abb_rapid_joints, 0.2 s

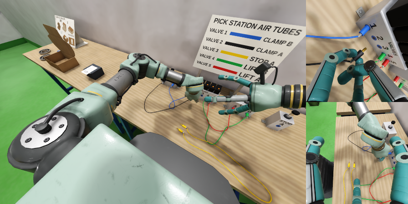R joints 60 34 -35 122 -116 95 -97, 436 -31 317, 9 81 -58, 83 -38 -40, 142, tips 0 -82 147, 71 41 147, -71 41 147. L joints 82 21 -102 90 -149 76 53, 625 56 70, 50 -7 -86, 86 -11 50, 19, tips 0 -28 100, 12 -1 145, -12 0 145. Torso joints 430. Base. Head 33 52. Camera 90 40 609, 52 33 -79, 54 -84 0
T_ROB_R: MoveAbsJ [59.7,34.2,-34.7,122.2,-115.8,95.3,-96.8], vmax, fine, tool0;
T_ROB_R: g_MoveTo 142.1;
T_ROB_R: Set_thumb [0.0,-81.8,146.7];
T_ROB_R: Set_index [70.7,40.8,146.7];
T_ROB_R: Set_middle [-70.7,40.8,146.7];
T_ROB_L: MoveAbsJ [82.0,20.5,-101.9,90.0,-149.2,75.5,53.3], vmax, fine, tool0;
T_ROB_L: g_MoveTo 18.6;
T_ROB_L: Set_thumb [0.0,-28.1,100.4];
T_ROB_L: Set_index [12.2,-1.1,144.8];
T_ROB_L: Set_middle [-11.5,-0.3,145.1];
Set_torso [430.3];
Set_base [0.0,0.0,0.0];
Set_head [32.6,51.8];

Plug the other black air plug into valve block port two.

T_ROB_R: MoveAbsJ [59.7,34.1,-34.7,122.2,-115.8,95.3,-96.8], vmax, fine, tool0;
T_ROB_L: MoveAbsJ [80.3,14.5,-101.2,79.9,-149.5,76.9,55.7], vmax, fine, tool0;
T_ROB_L: g_MoveTo 4.0;
T_ROB_L: Set_index [-3.6,0.9,136.9];
T_ROB_L: Set_middle [4.4,1.0,137.2];
Set_base [0.1,0.0,0.0];
